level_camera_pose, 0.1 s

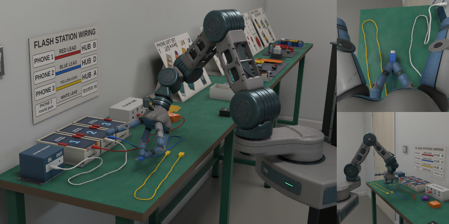R -62 593 1482, -29 77 -56, -37 45 81, 117, tips 0 -126 136, 128 0 134, 0 9 153, -9 0 153. Base. Camera 645, 1 29 96, 100 -3 0
R485648620471577444463545581117t500500500i500500500m500500500r500500500 B500500500

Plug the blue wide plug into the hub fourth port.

R487638628464578449475544586101t500501500m499491495r510501494
